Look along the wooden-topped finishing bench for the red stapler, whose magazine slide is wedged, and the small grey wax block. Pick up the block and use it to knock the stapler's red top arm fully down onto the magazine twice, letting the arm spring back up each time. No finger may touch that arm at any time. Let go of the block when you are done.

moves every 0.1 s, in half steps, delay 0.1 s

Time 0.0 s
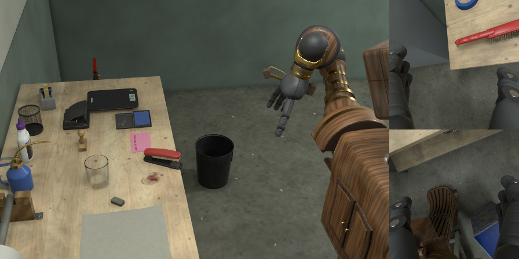C534 R561687549470596498510505599126t500425645i523574647m500574647r477574647e612671618 L535708361443575467500539592126t500576645i523426647m500426647r477426647e641641340

hold
Ri500503499r500503499
Ri500511495r500511495
Ri500517491r500517491
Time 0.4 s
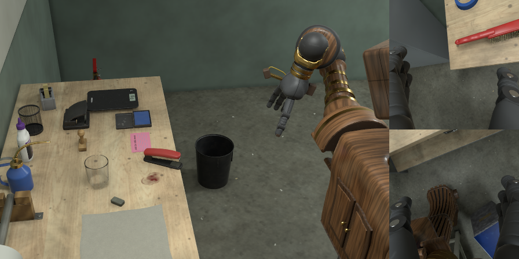C534 R561687549470596498510505599126t500425645i523575646m500574647r477575646e612671618 L535708361443575467500539592126t500576645i523426647m500426647r477426647e641641340

Ri500519489r500519489
Ri500514491r500514491
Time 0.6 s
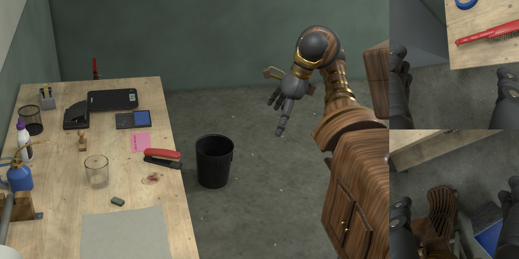C534 R561687549470596498510505599126t500425645i523585641m500574647r477585641e612671618 L535708361443575467500539592126t500576645i523426647m500426647r477426647e641641340

Ri500512491r500512491
Ri500509493r500509493
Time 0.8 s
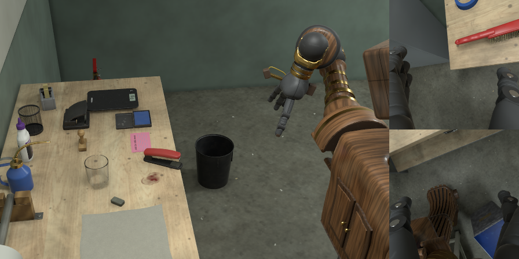C534 R561687549470596498510505599126t500424645i523594636m500574647r477594636e612671618 L535708361443575467500539592126t500576645i523426647m500426647r477426647e641641340

hold
Ri500504497r500504497
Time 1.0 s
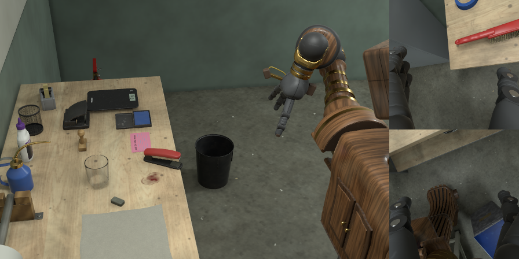C534 R561687549470596498510505599126t500424645i523601631m500574647r477601631e612671618 L535708361443575467500540592126t500576645i523426647m500426647r477426647e641641340

R500496500e500498500 L500496500
R500488500e500490500 L500488500e500490500
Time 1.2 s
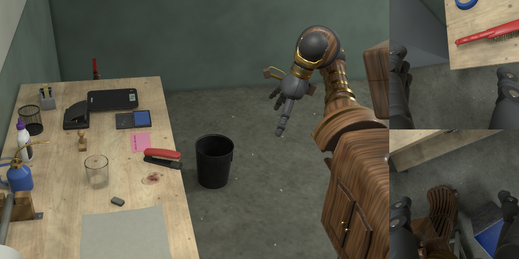C534 R561687549470596498510505599126t500424645i523602629m500574647r477602629e612671618 L535708361443575467500539592126t500576645i523426647m500426647r477426647e641641340

R500478500e500478500 L500478500e500480500
R501468499e500468500 L500468500e499470499
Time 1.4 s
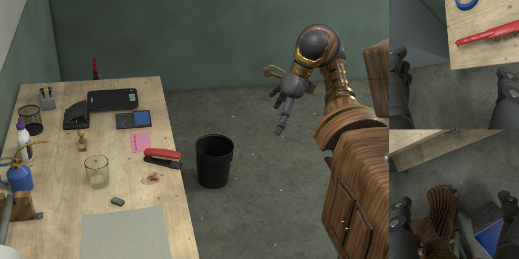C534 R561685549470596498510505599126t500424645i523603629m500574647r477603629e612669618 L535705361443575467500539592126t500576645i523426647m500426647r477426647e641639340

R501458499e511452497 L501458501e500458500
R500450500e535432491 L501450501e503450505
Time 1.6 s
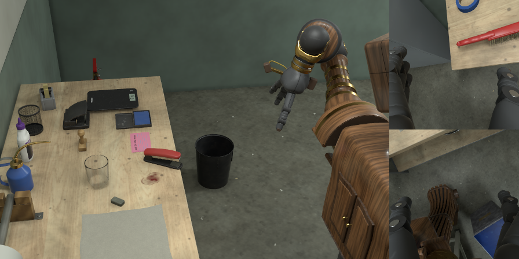C534 R561681549470596498510505599126t500424645i523603629m500574647r477603629e612667618 L535702361443575467500539592126t500576645i523426647m500426647r477426647e641637340

R500446500e554420484 L501446499e505446510
R503450500e533436490 L501452499e503452505
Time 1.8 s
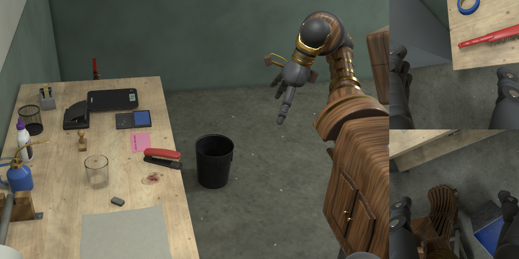C534 R561676549471596498510505599126t500424645i523603629m500574647r477603629e616659617 L535696361443576467500540592126t500576645i523426647m500426647r477426647e641631341

R503456500e507456498 L501458501e500458500
R499462499e489468503 L499462501e500462497
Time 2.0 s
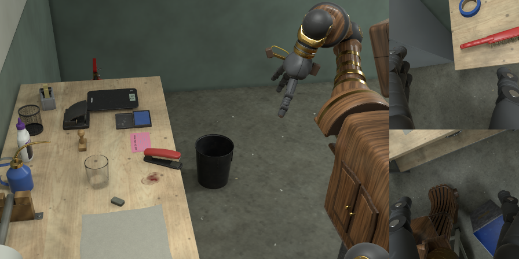C534 R561670549470596498510505599126t500424645i523603629m500574647r477603629e620652615 L536691361443575467500540592126t500576645i523426647m500426647r477426647e642625342

R497462500e492464503 L497462500e499462499
R499458501e504456498 L499458501e500458500
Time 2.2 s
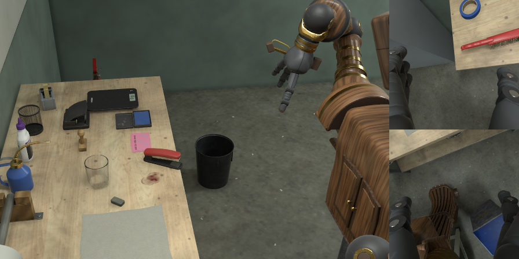C534 R561665549471596498510505599126t500424645i523603629m500574647r477603629e619646616 L535686361443576467500540592126t500576645i523426647m500426647r477426647e642619341

R501458499e500460500 L501458501e500460500
R504458498e496462502 L503458500e499460499
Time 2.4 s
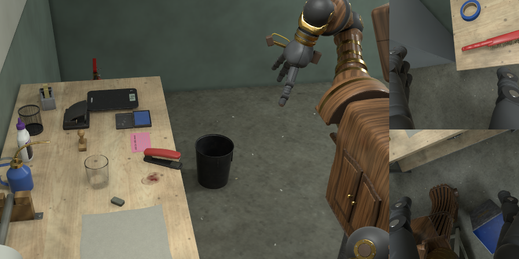C534 R561661549471596498510505599126t500424645i523603629m500574647r477603629e620641616 L535681362443575467500540592126t500576645i523426647m500426647r477426647e642614342

R503458500e500458500 L501458499e500460500
R499460501e496462502 L500460500e499462499
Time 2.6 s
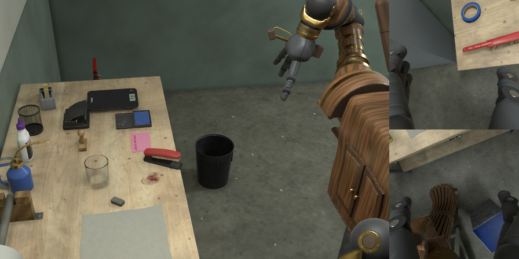C534 R561657549470596498510505599126t500424645i523603629m500574647r477603629e620639616 L535678361443575467500539592126t500576645i523426647m500426647r477426647e642612342

R497462500e496462502 L499462501e499462499
R499460499e500460500 L499460501e500460500
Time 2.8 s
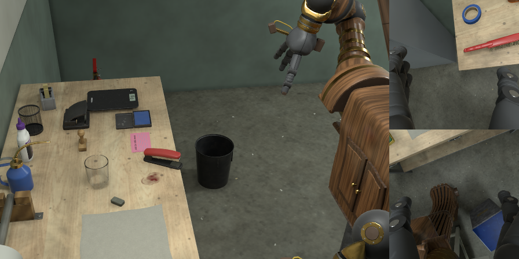C534 R561653549471596498510505599126t500424645i523603629m500574647r477603629e619635616 L535673361443575467500539592126t500576645i523426647m500426647r477426647e642608341

R501458499e504456498 L500458500e500458500
R503456500e500458500 L501456499e500458500
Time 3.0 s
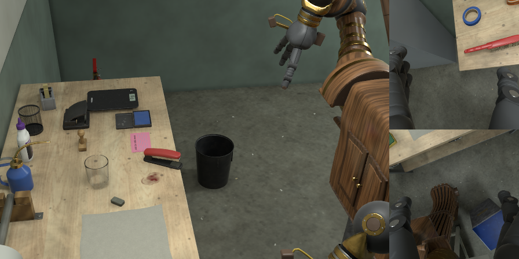C534 R561648549471596498510505599126t500424645i523603629m500574647r477603629e619630616 L535669362443576467500539592126t500576645i523426647m500426647r477426647e642603342

R503456500e499458501 L501456499e500458500
R500458500e496460502 L500458500e500458500
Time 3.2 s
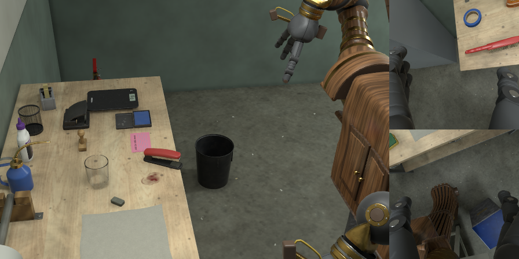C534 R561642549470596498510505599126t500424645i523603629m500574647r477603629e620623616 L535663361443575467500540592126t500576645i523426647m500426647r477426647e642596342

R499460501e492464503 L500460500e499462499
R499466501e468482509 L500466500e498468493
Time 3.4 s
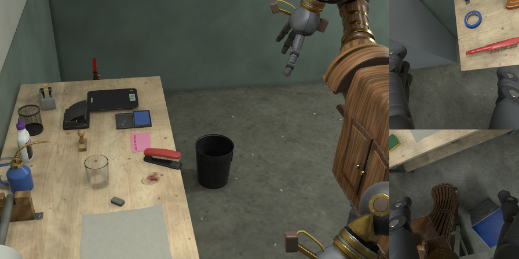C534 R561639549471596498510505599126t500424645i523603629m500574647r477603629e619621616 L535660361443575467500539592126t500576645i523426647m500426647r477426647e641594342

R500476500e444504515 L501476501e495478490
R500488500e462506509 L499488501e495488493
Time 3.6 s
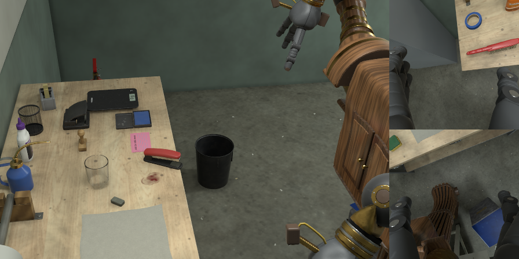C534 R561635549470595498510505599126t500424645i523603629m500574647r477603629e613619618 L536656361443575467500539592126t500576645i523426647m500426647r477426647e641589340

Re493498502
L501498499
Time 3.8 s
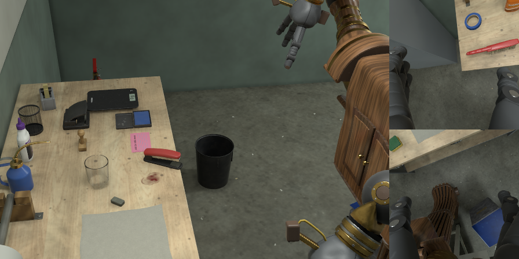C534 R561635549470596498510505599126t500424645i523603629m500574647r477603629e611619618 L535656362443576468500539592126t500576645i523426647m500426647r477426647e641589340

R503498500
hold
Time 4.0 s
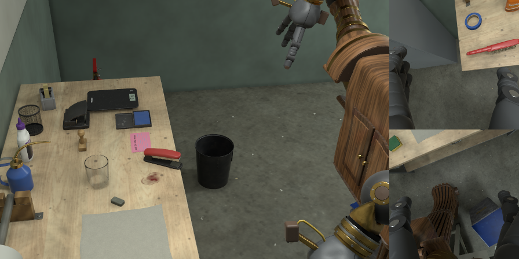C534 R561635549470596498510505599126t500424645i523603629m500574647r477603629e612619618 L535656361443576467500539592126t500576645i523426647m500426647r477426647e641589340

hold
R458514502500498500500t500508500m500492500
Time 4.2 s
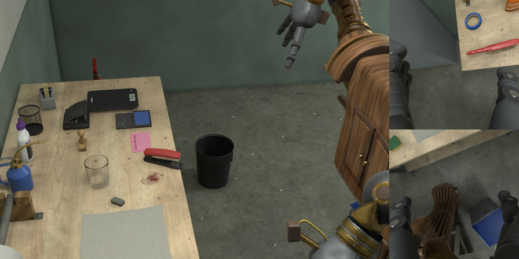C534 R561635549470596498510505599126t500424645i523603629m500574647r477603629e612619618 L536655361443575467500539592126t500576645i523426647m500426647r477426647e641589340

R415528505501496499500t500512500m500488500
R397542505501496499500t500511500m500489500
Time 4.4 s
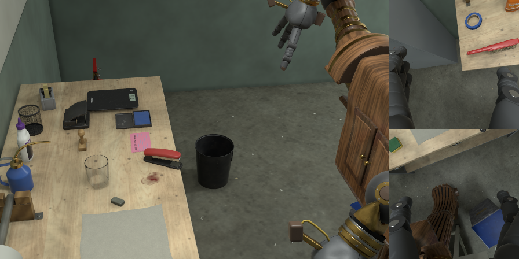C534 R556637549470596498509505599124t500428646i523603629m500569647r477603629e607621618 L536655361443575467500539592126t500576645i523426647m500426647r477426647e641589340

R401548506501496501500t500509499m500490499
R409552502t500508499m500489499
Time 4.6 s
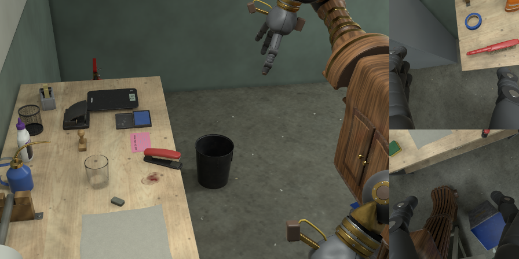C534 R542643550472596498507505600107t500436645i523603629m500561647r477603629e595626618 L535656361443576467500539592126t500576645i523426647m500426647r477426647e641589340

R417556503502496504500t500507500m500489500
R419562503500494506500t500506500m500488500e461534495
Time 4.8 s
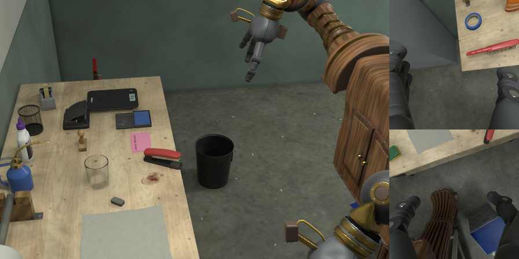C534 R534648550472596497506505600098t500440645i523603629m500555646r477603629e592628618 L535656361443576467500539592126t500576645i523426647m500426647r477426647e641589340

R421568502502494507500t500507500m500487500e470542498
R431562503502496507500t500508500m500488500e479538497
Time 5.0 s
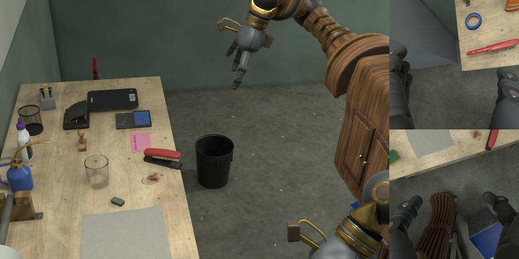C534 R526655550470595497504505600088t500443645i523603629m500549647r477603629e588632618 L535655361443575467500539592126t500576645i523426647m500426647r477426647e641589340

R442552502499496507500t500508500m500488500e478540494
R446550503500496508500t500509500m500495500e468572488
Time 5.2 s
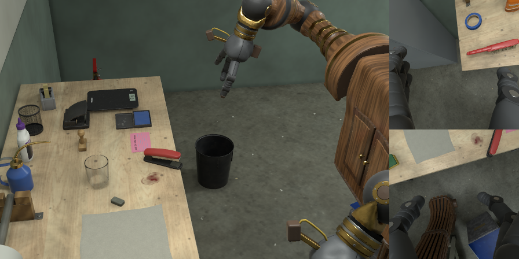C534 R519662551468595497502504600077t500447645i523603629m500541647r477603629e585636617 L535655361443575467500539592126t500576645i523426647m500426647r477426647e641589340

R441560503500496508500t500509500m500495500e463598481
R431570503501494511500t500509500m500496500e467608474
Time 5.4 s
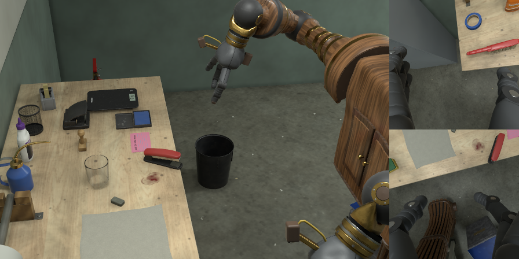C534 R513667551466594496500504600069t500451645i523603629m500537647r477603629e582644616 L535655361443576467500539592126t500576645i523426647m500426647r477426647e641589340

R428576503499494513500t500509500e478606467
R428578503501496514500t500509500e485608463
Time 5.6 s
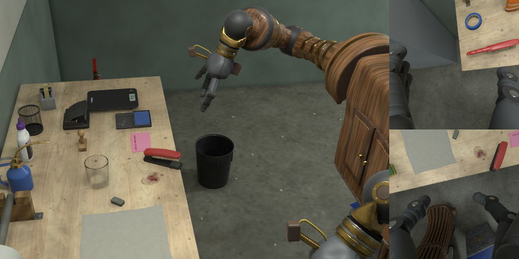C534 R505675551463593495498505600062t500456645i523603629m500535647r477603629e578655614 L535655361443575467500539592126t500576645i523426647m500426647r477426647e641589340

R431576503501498514500t500501499m500495499
R432574504501498514500t500508499i500496503m500484497r500496503
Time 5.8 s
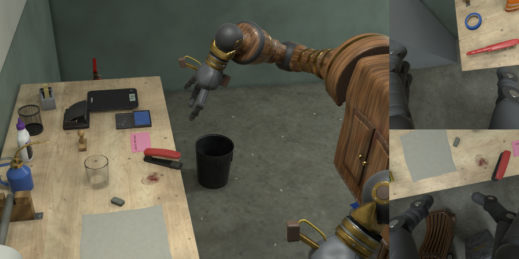C534 R495686552458590494496505600055t500461645i523603629m500533646r477603629e576673607 L535655361443575467500540592126t500576645i523426647m500426647r477426647e641589340

R431576505502498515500t500501500i500500499m500499500r500500499
R428576506502500515500t500509499i500498502m500492499r500498502
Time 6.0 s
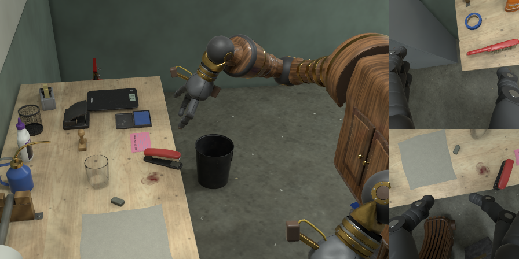C534 R488694553453588494495504600044t500463645i523600631m500525645r477600631e575683602 L535655361443576467500539592126t500576645i523426647m500426647r477426647e641589340

R428574506502500515500t500502500i500503498m500508501r500503498
R428574506502500515500m500506501
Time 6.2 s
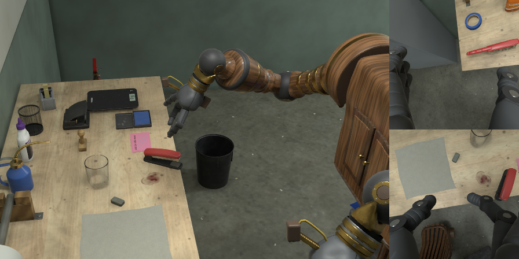C534 R482700553450586494495504600043t500465645i523602630m500526646r477602630e575688598 L535655361443575467500539592126t500576645i523426647m500426647r477426647e641589340

R427574504502500515500
R425574506501500517500
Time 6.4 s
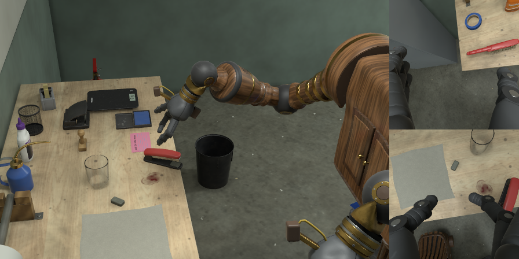C534 R474708554446584494494503600047t500466645i523603629m500531646r477603629e575696591 L535655361443576467500540592126t500576645i523426647m500426647r477426647e641589340

R425576506502500518500
R427578504504500517500
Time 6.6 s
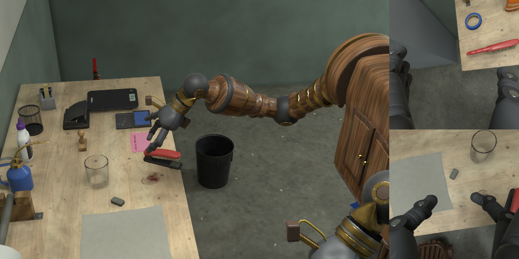C534 R465717554441581495494502600049t500465645i523603629m500532647r477603629e574703584 L535655361443576467500539592126t500576645i523426647m500426647r477426647e641589340

R428576503504500517500
R429578501505500518500
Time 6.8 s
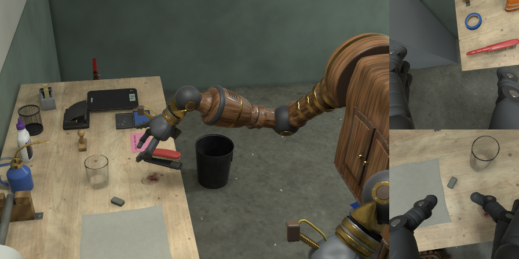C534 R457725555437577495494501600049t500465645i523603629m500533647r477603629e573708577 L535655361443575467500540592126t500576645i523426647m500426647r477426647e641589340

R433580497508498518500
R442576494507498517500
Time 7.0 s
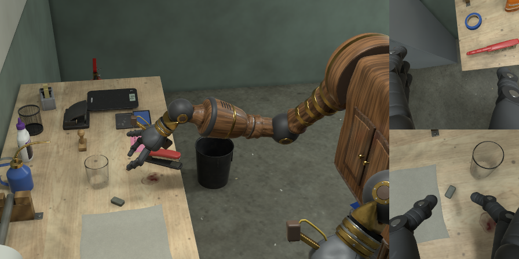C534 R448736555431573497493497600050t500465645i523603629m500533647r477603629e571712567 L535655361443575467500540592126t500576645i523426647m500426647r477426647e641589340

R466548494503498511500
hold
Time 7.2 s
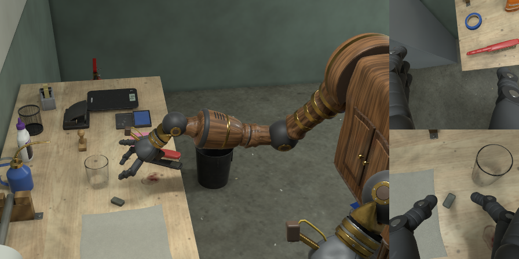C534 R444742554429570497492496600050t500465645i523603629m500533647r477603629e570713564 L535655361443576467500539592126t500576645i523426647m500426647r477426647e641589340

hold
hold
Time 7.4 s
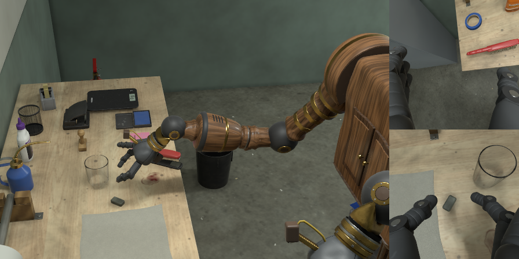C534 R443742554428570497492495600050t500465645i523603629m500533647r477603629e570714563 L535656361443576467500539592126t500576645i523426647m500426647r477426647e641589340

hold
R499500501
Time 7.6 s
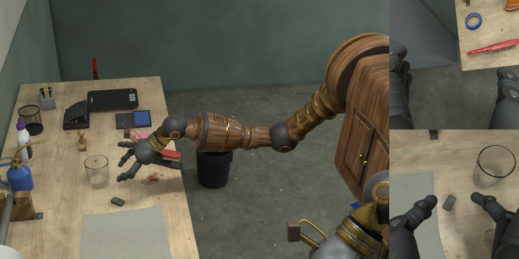C534 R444742554428569497492495600050t500465645i523603629m500533647r477603629e570714563 L535655361443575467500540592126t500576645i523426647m500426647r477426647e641589340

R494522498
R490560491501500499500
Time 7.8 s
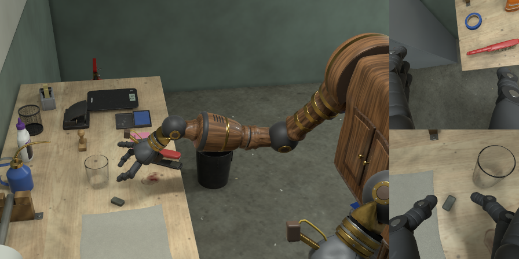C534 R443743554428569498492495600050t500465645i523603629m500533647r477603629e570714563 L535655361443576467500540592126t500576645i523426647m500426647r477426647e641589340

R488584487500500497500
R489582488
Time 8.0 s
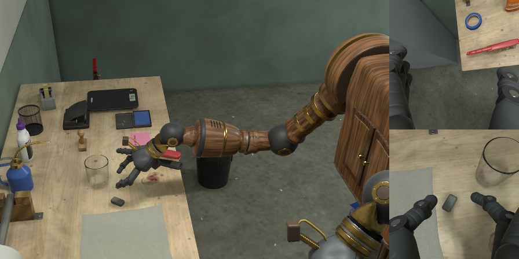C534 R442751552429570498492495600050t500465645i523603629m500533647r477603629e569715560 L535655361443575467500540592126t500576645i523426647m500426647r477426647e641589340

R493568493500498500500
R496552496500498500500
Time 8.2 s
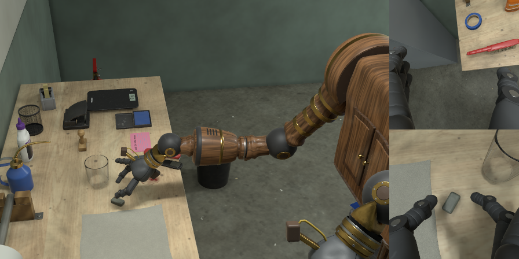C534 R441760551429570497491495600050t500465645i523603629m500533647r477603629e568715556 L535655361443576467500539592126t500576645i523426647m500426647r477426647e641589340

R499534499
hold
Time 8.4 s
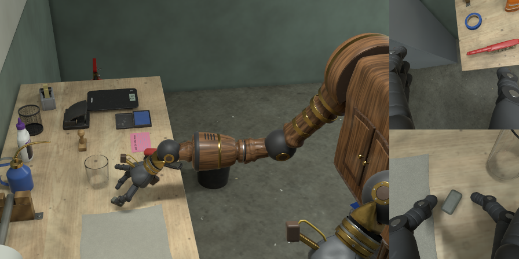C534 R440765551429571497491495599050t500465645i523603629m500533647r477603629e567715554 L535655361443576467500540592126t500576645i523426647m500426647r477426647e641589340

hold
hold
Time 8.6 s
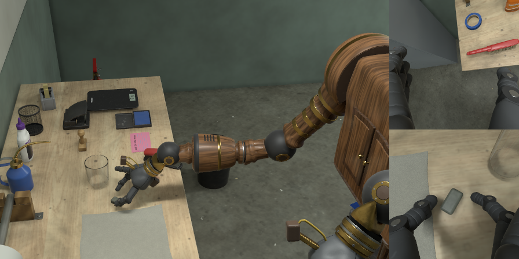C534 R440766551429570497491496599050t500465645i523603629m500533647r477603629e567715554 L535655361443575467500540592126t500576645i523426647m500426647r477426647e641589340

hold
R501510499500502500500t500508500m500492500
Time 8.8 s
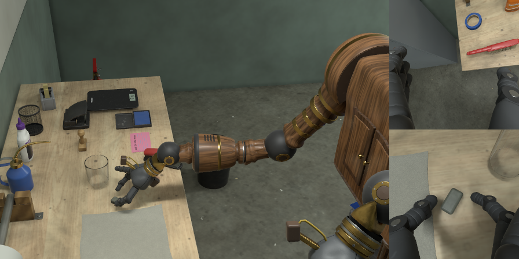C534 R440766551429570497491495599050t500465645i523603629m500533647r477603629e567715554 L535655361443576467500539592126t500576645i523426647m500426647r477426647e641589340

R500520497t500512500m500488500
R500520497t500512500m500488500
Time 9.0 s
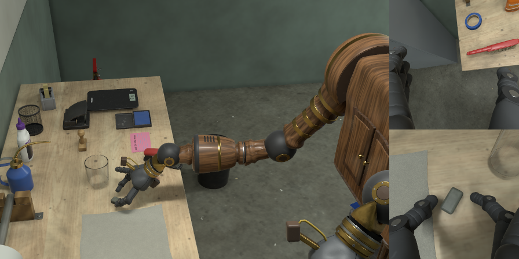C534 R441767551429570497492495600044t500468645i523603629m500530647r477603629e567716554 L535655361443576467500540592126t500576645i523426647m500426647r477426647e641589340

R500512500t500512500m500488500
R500506500t500511500m500493500
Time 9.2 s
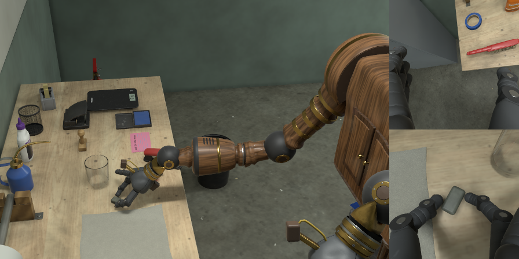C534 R440769550429570497492495600029t500475645i523603629m500522647r477603629e567716553 L535655361443576467500540592126t500576645i523426647m500426647r477426647e641589340

Rt500508498i500498501m500487496r500498501
Rt500514494i500495504m500476488r500495504
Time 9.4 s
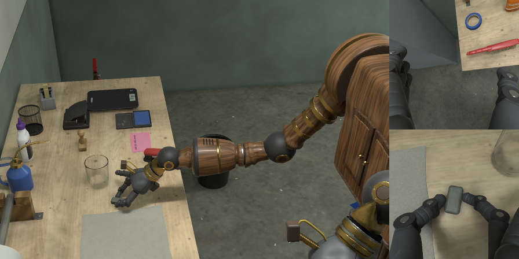C534 R440770550429570497492495600022t500480645i523603629m500520647r477603629e566716552 L535655361443576467500540592126t500576645i523426647m500426647r477426647e641589340

Rt500519490i500494505m500466481r500494505
Ri500494505m500468483r500494505
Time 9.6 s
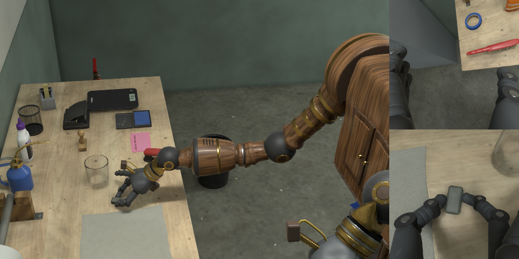C534 R440770550429570497492495600019t500481644i523599632m500517646r477599632e566716552 L535655361443575467500540592126t500576645i523426647m500426647r477426647e641589340

Rt500521491i500494505m500467483r500494505
Ri500494505r500494505
